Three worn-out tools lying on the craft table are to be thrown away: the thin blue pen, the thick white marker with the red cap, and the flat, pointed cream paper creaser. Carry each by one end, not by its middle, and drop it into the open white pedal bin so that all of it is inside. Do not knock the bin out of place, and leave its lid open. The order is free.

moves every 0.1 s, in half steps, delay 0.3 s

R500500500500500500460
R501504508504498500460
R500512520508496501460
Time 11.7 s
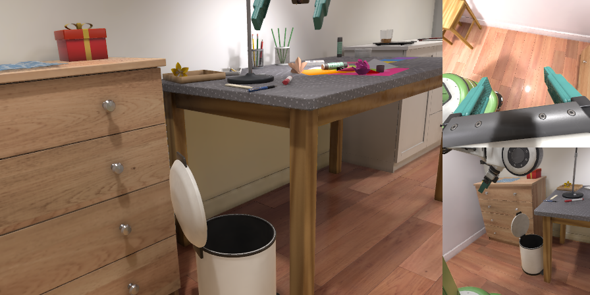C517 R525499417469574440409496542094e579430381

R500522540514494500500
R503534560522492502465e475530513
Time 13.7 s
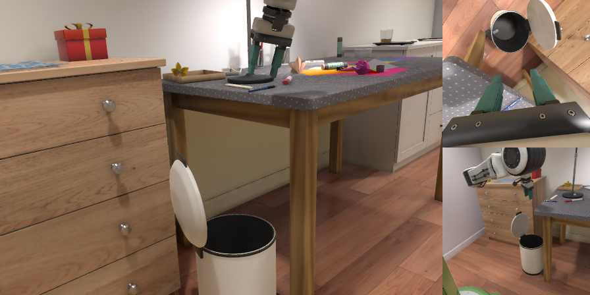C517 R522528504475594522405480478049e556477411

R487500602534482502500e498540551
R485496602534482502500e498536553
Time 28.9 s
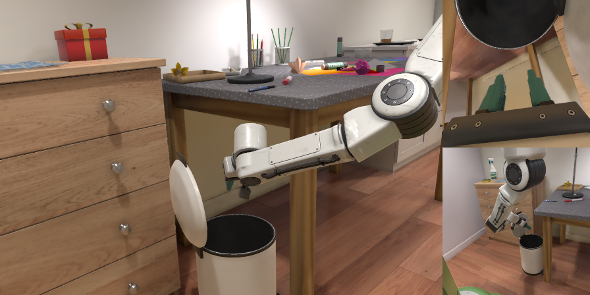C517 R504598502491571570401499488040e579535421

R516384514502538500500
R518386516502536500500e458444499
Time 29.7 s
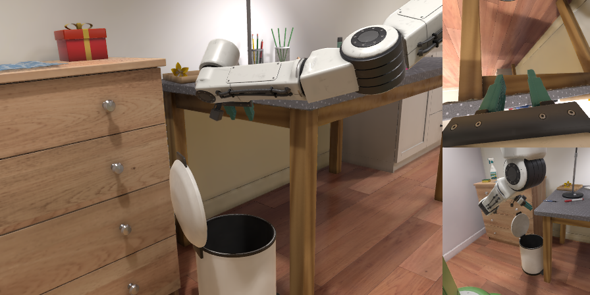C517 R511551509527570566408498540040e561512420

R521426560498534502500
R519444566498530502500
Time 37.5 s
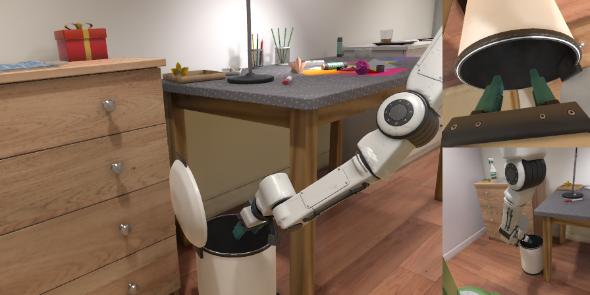C517 R508640497465576554415500447049e589547437

R498484500
R496466500
R494442499
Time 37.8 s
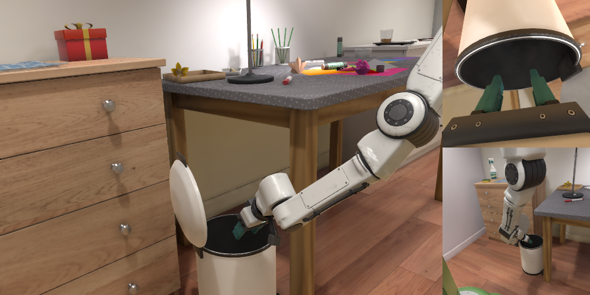C517 R508640497465576554415500447049e589547437

R494422501502502500500
R492402499e490474429
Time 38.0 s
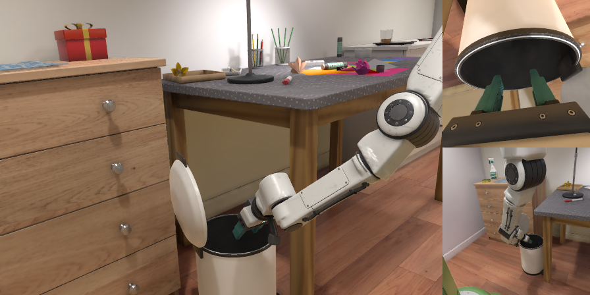C517 R507638497465576554415500447049e590547434

R494392499502504500500e484468429
R494386499
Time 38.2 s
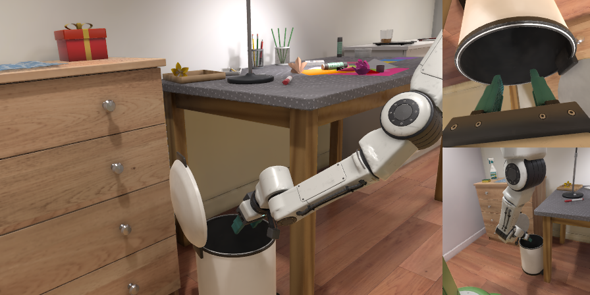C517 R507631497465576554415499447049e590546428

R494386503502506500500
R494384505502508500500
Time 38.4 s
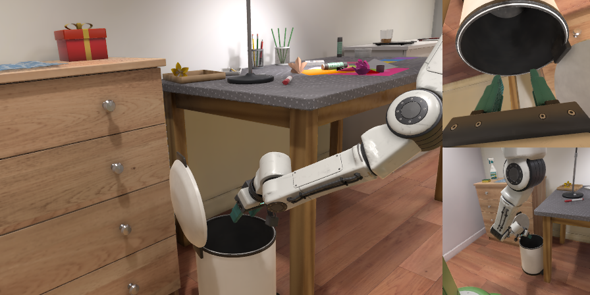C517 R506621497465576555415500447049e588542420

R495384507502508500500e473458461
R497386508502508500500e470456465
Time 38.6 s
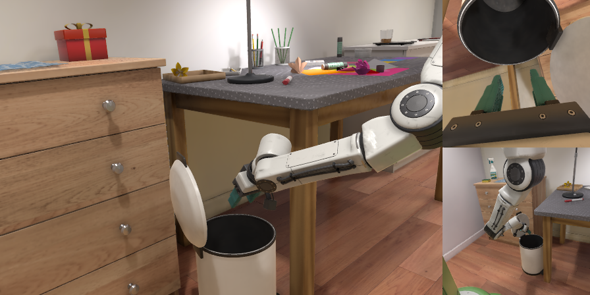C517 R505609497466576556414500448049e587539414

R499388510502510500500e471456471
R502386514502510500500e471456477
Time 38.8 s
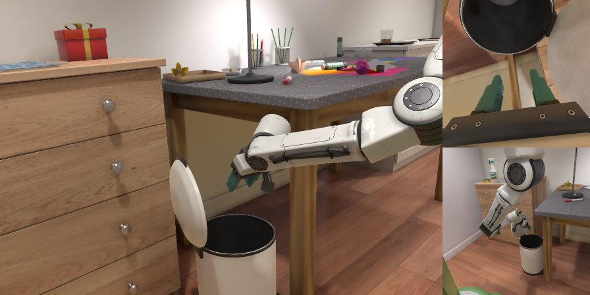C517 R505597498467575557413500451049e584535410

R504386518502510500500e468454483
R506388521502512500500e466454488
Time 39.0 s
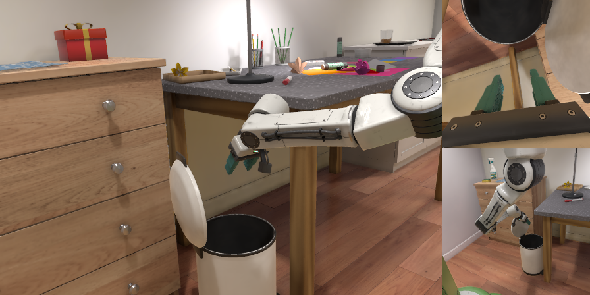C517 R505585499469575559412500453049e581530407

R511390527502514500500e465452494
R516392534502514500500e462450500
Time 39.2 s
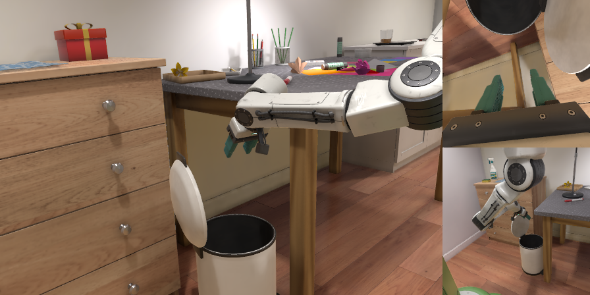C517 R505573500471575560410500456049e578525405

R520396538502516500500e462450504
R527400545502516500500e461452512
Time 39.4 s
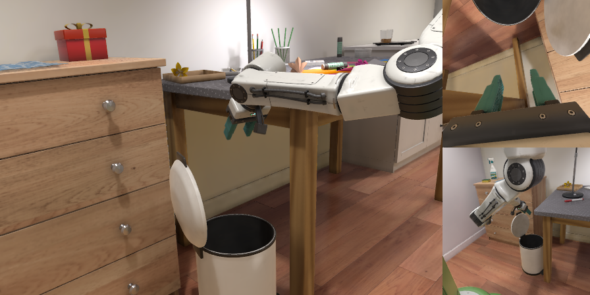C517 R505561502474574562408501460049e574520404

R532404553502516502500e460454521
R539414564502518502500e461458528
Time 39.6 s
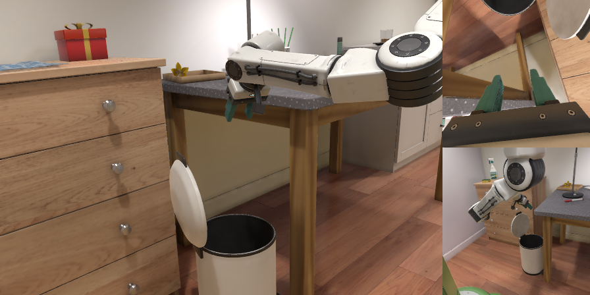C517 R507550506477574563406501465049e570515404

R546422569502520500500e460460539
R553434579502520500500e461464547
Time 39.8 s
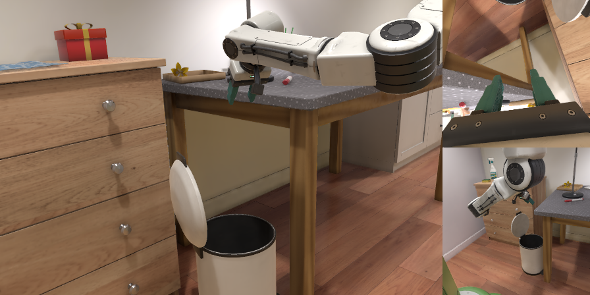C517 R510539511481574565404501471049e566510406

R558448584502520500500e464470554
R562462590502522500500e469478562
